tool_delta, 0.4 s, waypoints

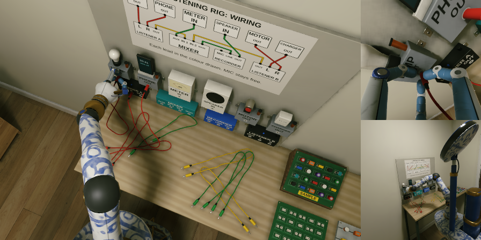R -232 1036 608, 28 37 89, -12 93 -35, 15, tips 0 -18 133, 12 7 129, -13 8 131. Base. Camera 1282, 1 93 38, 100 -1 0

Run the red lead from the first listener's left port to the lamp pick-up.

R499502496524500498485t500500500i493501496m508499495 B500500500
